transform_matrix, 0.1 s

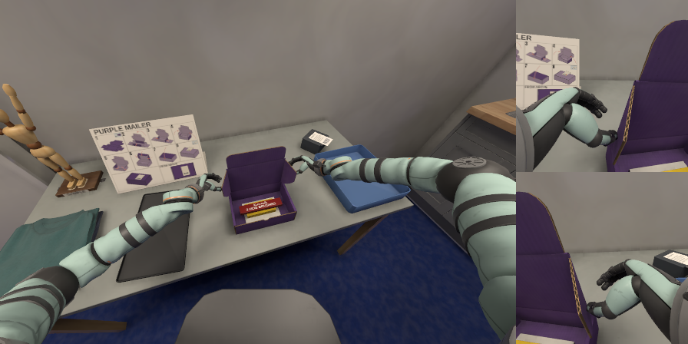R 592 -133 155, -3 77 -64, 100 4 0, 32, tips 12 17 104, 18 62 105, 4 62 105. L 517 144 155, 36 -68 -64, -89 -46 0, 34, tips 12 -17 104, 18 -63 105, 3 -63 105. Base. Head 0 45. Camera 101 0 685, 67 0 -74, 0 -100 0
right matrix: -0.029 0.999 -0.028 0.592 0.639 0.040 0.768 -0.133 0.768 0.005 -0.640 0.155; gripper: 0.032; thumb: 0.012 0.017 0.104; index: 0.018 0.062 0.105; middle: 0.004 0.062 0.105
left matrix: 0.296 -0.887 0.355 0.517 -0.571 -0.463 -0.678 0.144 0.765 -0.002 -0.643 0.155; gripper: 0.034; thumb: 0.012 -0.017 0.104; index: 0.018 -0.063 0.105; middle: 0.003 -0.063 0.105
base: 0.000 0.000 0.000
head: 0.001 0.785

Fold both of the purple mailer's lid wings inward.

right matrix: -0.117 0.982 -0.147 0.586 0.635 0.187 0.749 -0.123 0.764 -0.006 -0.646 0.156; gripper: 0.044; thumb: 0.014 0.008 0.104; index: 0.018 0.067 0.105; middle: 0.004 0.066 0.105
left matrix: 0.209 -0.945 0.250 0.519 -0.609 -0.326 -0.723 0.134 0.765 -0.001 -0.644 0.156; gripper: 0.043; thumb: 0.013 -0.009 0.104; index: 0.018 -0.066 0.105; middle: 0.003 -0.066 0.105
head: -0.001 0.787
